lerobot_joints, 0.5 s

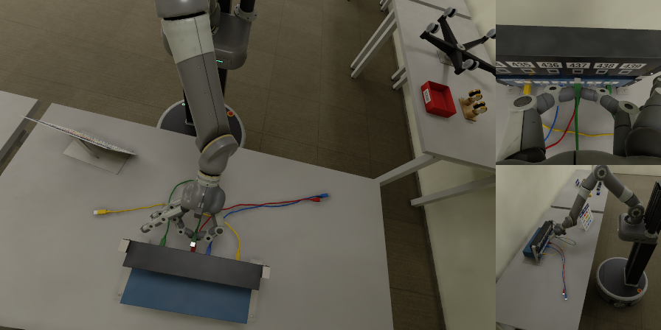R joints -1 43 20 112 62 -36 56, 736 123 148, 72 -8 -69, -10 -99 0, 6, tips 0 -17 158, 30 126 155, 0 13 160, -30 126 155. Torso joints 767. Base. Camera 801 163 820, -42 12 -90, -11 98 18
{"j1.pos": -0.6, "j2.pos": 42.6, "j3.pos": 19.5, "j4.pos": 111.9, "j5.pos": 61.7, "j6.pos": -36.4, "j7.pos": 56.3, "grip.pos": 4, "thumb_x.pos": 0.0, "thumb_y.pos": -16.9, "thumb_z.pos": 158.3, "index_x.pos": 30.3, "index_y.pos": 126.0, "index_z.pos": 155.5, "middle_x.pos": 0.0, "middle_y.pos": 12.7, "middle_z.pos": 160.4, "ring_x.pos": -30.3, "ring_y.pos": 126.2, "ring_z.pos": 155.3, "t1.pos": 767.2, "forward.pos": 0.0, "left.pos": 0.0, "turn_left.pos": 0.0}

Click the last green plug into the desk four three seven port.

{"j1.pos": -0.8, "j2.pos": 43.1, "j3.pos": 18.8, "j4.pos": 110.0, "j5.pos": 62.5, "j6.pos": -35.0, "j7.pos": 54.4, "grip.pos": 0, "thumb_x.pos": 0.0, "thumb_y.pos": 0.0, "thumb_z.pos": 147.1, "index_x.pos": 30.3, "index_y.pos": 126.3, "index_z.pos": 155.2, "middle_x.pos": 0.0, "middle_y.pos": -14.1, "middle_z.pos": 142.0, "ring_x.pos": -30.3, "ring_y.pos": 125.9, "ring_z.pos": 155.6, "t1.pos": 767.2, "forward.pos": 0.0, "left.pos": 0.0, "turn_left.pos": 0.0}
